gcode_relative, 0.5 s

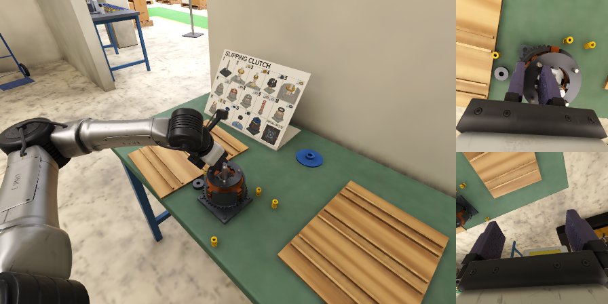R 534 1 392, 0 0 -100, 0 -100 0, 94. L 415 481 138, 49 12 -87, 24 -97 0, 23. Base. Camera 203 72 569, 39 65 -65, 86 -52 0

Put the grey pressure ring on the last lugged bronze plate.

T2 G91 G1 X0.0 Y-1.4 Z-10.8 A1.3 B0.3 C0.0 S13.3
